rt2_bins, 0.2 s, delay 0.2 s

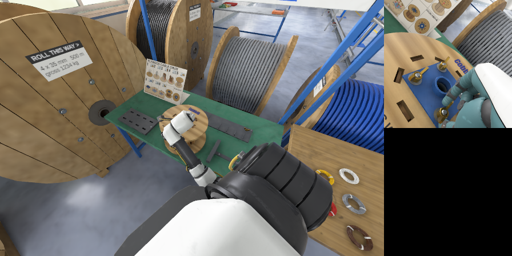R 441 -332 983, 16 -8 -98, 64 -75 16, 9, tips 9 30 124, 16 62 125, 6 44 72, -10 40 64, -21 39 58. Base. Head -41 51. Camera 49 -53 1546, 47 -41 -78, -66 -76 0

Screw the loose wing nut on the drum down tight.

0 126 126 135 122 131 156 207 129 127 128 127 128 128 128 128 128 128 128 128 128 128 129 128 128 128 128 128
